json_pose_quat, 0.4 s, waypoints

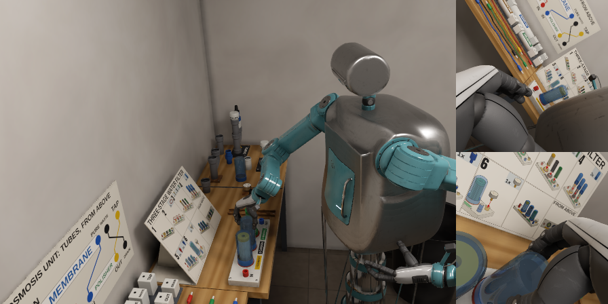R 409 -168 138, 1 1 -100, 66 -75 0, 51, tips 15 12 124, 25 78 125, 7 79 125. L 63 203 218, 24 -97 3, -91 -22 34, 96, tips 15 12 123, 21 -106 124, 4 -106 125. Base. Camera 587 1044 1017, -10 -90 -42, -98 15 -9
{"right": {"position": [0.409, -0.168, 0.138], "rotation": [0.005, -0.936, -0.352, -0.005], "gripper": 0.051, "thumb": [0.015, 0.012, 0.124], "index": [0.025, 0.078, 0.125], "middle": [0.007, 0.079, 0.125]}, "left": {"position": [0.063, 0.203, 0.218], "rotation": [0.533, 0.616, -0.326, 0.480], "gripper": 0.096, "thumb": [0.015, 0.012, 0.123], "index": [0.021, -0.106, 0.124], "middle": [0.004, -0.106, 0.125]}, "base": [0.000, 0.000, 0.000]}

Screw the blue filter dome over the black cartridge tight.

{"right": {"position": [0.408, -0.169, 0.140], "rotation": [0.002, -0.941, -0.339, 0.000], "gripper": 0.036, "thumb": [0.016, 0.034, 0.121], "index": [0.023, 0.066, 0.124], "middle": [0.007, 0.068, 0.123]}}
